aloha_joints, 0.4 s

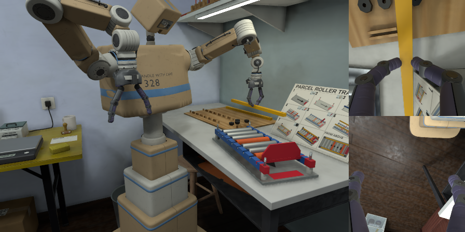R joints 148 43 -122 138 -66 33 91, 270 -276 245, 0 0 -100, 0 100 0, 126, tips 0 -74 146, 0 74 147. L joints 119 11 103 113 62 18 34, 243 554 147, 0 1 -100, 36 93 1, 13, tips 0 14 145, 0 -15 146. Torso joints 492. Base. Camera 947 -674 428, -73 64 -24, 66 75 -3
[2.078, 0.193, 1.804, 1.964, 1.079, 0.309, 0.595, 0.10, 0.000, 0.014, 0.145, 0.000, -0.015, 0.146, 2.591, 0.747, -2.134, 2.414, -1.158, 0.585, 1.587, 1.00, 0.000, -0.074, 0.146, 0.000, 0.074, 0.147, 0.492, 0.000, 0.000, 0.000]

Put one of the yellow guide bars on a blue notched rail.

[2.090, -0.048, 1.964, 1.931, 1.055, 0.333, 0.863, 0.00, 0.000, -0.013, 0.130, 0.000, 0.023, 0.122, 2.593, 0.749, -2.133, 2.415, -1.158, 0.587, 1.587, 1.00, 0.000, -0.074, 0.146, 0.000, 0.074, 0.147, 0.492, 0.000, 0.000, 0.000]
